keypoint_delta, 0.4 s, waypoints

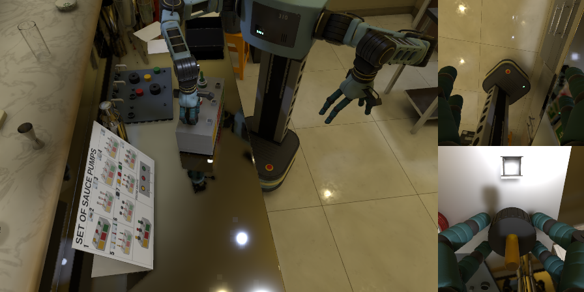R -108 839 780, 0 100 0, -16 0 -99, 43, tips 19 -29 131, 19 30 131, -19 30 131, -19 -30 131. L 381 663 633, 0 100 1, -96 0 -27, 112, tips 19 66 131, 19 -66 131, -19 -66 131, -19 66 131. Base. Camera 1000, 0 80 60, 100 0 0

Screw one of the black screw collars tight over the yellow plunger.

R501500500488499505511499495t500500500i500499500r500500500 L500500500 B500500500
